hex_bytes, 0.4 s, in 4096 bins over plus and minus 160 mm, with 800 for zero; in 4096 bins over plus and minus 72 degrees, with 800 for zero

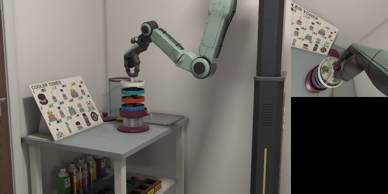R -71 245 2126, 1 100 0, -63 0 77, 20, tips 19 29 149, 20 82 150, 8 54 76, -13 51 67. Camera 548, 0 17 98, 100 1 0

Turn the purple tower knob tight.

8068068088027FE44BD3D80A8127FE8008008008007F887E8007F2871
